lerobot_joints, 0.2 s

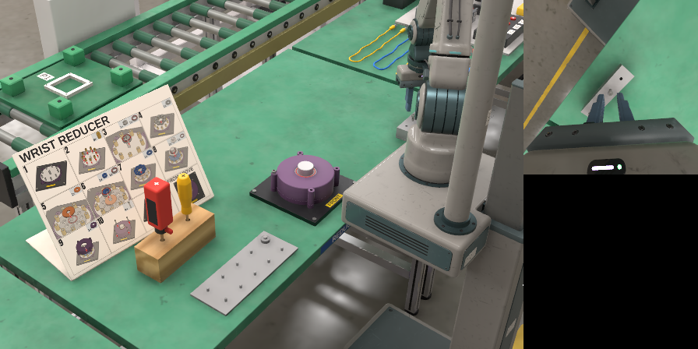R joints 60 26 8 134 -9 21 -2, 279 -281 81, 0 0 -100, 66 75 0, 23. Torso joints 601. Base. Camera -562 1339 1152, 53 -61 -59, -76 -65 0
{"j1.pos": 59.5, "j2.pos": 25.5, "j3.pos": 8.3, "j4.pos": 133.9, "j5.pos": -9.3, "j6.pos": 21.2, "j7.pos": -2.3, "grip.pos": 20, "t1.pos": 600.9, "forward.pos": 0.0, "left.pos": 0.0, "turn_left.pos": 0.0}

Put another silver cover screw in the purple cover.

{"j1.pos": 59.3, "j2.pos": 25.7, "j3.pos": 8.1, "j4.pos": 133.9, "j5.pos": -9.4, "j6.pos": 20.9, "j7.pos": -2.1, "grip.pos": 20, "t1.pos": 600.8, "forward.pos": 0.0, "left.pos": 0.0, "turn_left.pos": 0.0}
